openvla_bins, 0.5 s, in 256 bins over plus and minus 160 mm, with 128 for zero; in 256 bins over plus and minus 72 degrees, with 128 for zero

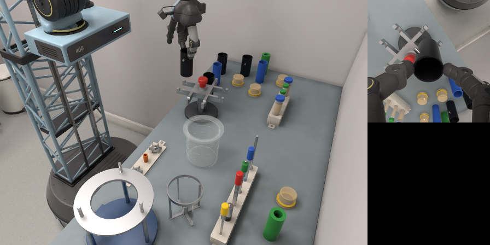R 11 -267 1036, 0 76 65, -39 -60 70, 41, tips 0 -34 176, 30 98 175, 0 30 178, -30 94 176. Base. Camera 746, 0 -76 -65

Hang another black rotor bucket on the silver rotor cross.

123 143 143 128 127 127 44 128 128 128 128 128 128 128 128 128 128 128 128 128 128 128
